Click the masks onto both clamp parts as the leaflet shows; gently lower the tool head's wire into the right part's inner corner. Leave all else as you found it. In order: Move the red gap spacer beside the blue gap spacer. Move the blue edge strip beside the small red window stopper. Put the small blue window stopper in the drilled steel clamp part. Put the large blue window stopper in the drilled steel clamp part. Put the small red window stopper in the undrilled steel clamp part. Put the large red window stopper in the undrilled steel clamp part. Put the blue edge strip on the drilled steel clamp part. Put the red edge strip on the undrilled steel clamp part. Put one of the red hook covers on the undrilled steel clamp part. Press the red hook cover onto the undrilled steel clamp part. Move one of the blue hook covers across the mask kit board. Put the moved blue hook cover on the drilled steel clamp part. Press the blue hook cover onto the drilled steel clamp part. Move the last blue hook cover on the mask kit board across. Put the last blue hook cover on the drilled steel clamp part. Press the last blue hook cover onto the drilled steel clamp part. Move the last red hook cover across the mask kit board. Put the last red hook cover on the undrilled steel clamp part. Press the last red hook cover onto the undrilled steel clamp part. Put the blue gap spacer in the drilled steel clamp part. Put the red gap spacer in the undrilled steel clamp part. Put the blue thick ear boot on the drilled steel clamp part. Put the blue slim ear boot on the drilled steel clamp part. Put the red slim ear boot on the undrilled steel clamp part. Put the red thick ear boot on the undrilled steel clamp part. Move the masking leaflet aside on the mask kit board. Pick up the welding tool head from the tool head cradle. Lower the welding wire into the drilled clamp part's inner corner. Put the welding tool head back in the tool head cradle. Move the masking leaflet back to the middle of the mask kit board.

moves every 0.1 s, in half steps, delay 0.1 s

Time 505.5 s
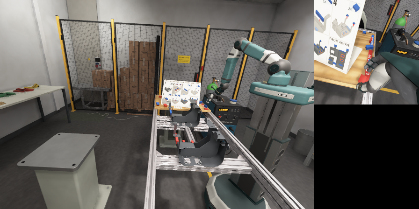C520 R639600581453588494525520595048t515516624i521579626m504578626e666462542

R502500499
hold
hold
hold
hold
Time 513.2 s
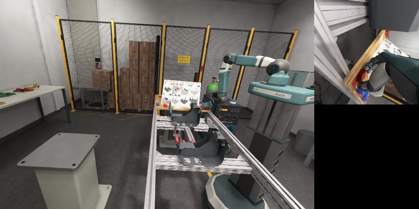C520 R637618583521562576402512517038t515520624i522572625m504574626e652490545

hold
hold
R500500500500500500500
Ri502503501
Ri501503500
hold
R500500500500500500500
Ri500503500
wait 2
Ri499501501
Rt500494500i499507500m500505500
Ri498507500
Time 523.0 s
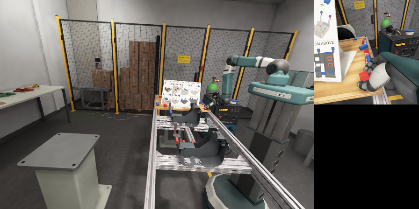C520 R639617585431568525540508591035t515521624i521570625m504572625e663494551

hold
hold
hold
Ri500496499m500497499
Rt500503500i500498500m500499500
Rt500499500i500501500m500501500
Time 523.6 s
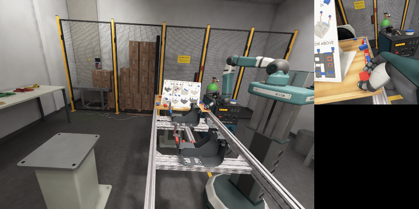C520 R639617585431568525541508591034t515521624i521569625m504572625e663494551

Rt500498500i500503500m500503500
Rt500497500i500503500m500504500
Rm500503500
Rt500499500
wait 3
Rm500502501
hold
R497500499497500499500
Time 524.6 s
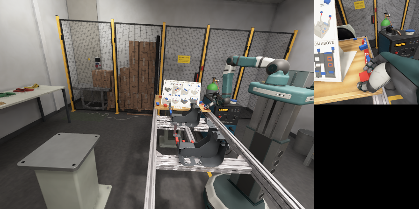C520 R639617585431568525540508591040t515518624i521573625m504575625e663494551

R496500500496500500500
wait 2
Ri500501500m500501500
Rt500495500i500507500m499507500
Rm499508500
Rt500496500m499508500
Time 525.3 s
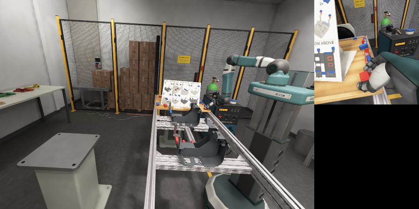C520 R639617585431568524541509591045t515516624i521576626m505577625e663493551

Rm499507501
hold
hold
R499490498499498498500
R500470496500496496500
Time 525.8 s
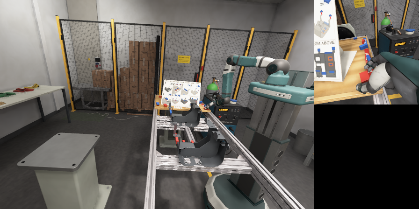C520 R639617585431569524540509591052t515514624i521579625m504582625e663493551

R499458498503488486500m500499500
R498460501506476470500m500496500
R497468503509468460500
R498476505508464459500m500497500
R498482505508464459500
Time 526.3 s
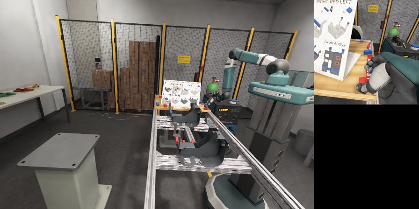C520 R639608585445582516523497597052t515513624i521579625m504581626e664481549

R495482504509464460500
R495480504509462460500
R497482503507462461500
R497482503507462461500
R497482503508462463500
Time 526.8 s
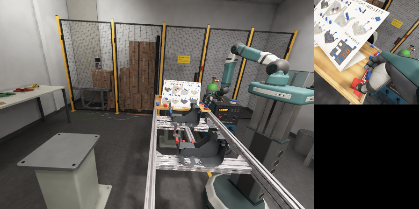C520 R640604585479597508481487597051t515513624i521579625m504580626e664469545

R497484503508460463500
R496484501508460463500
R496484501508458465500
R498484501508458465500
R499486503507458466500
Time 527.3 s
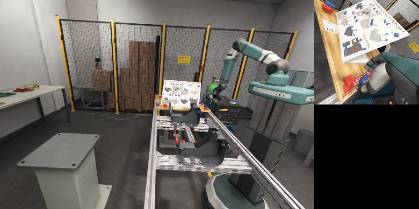C520 R640600586505599513446492584051t515513624i521579625m504580626e664464542

R498486501507458468500
R498486501507458468500
R500486500508458469500
R500488500507462472500
R499492498504470477500
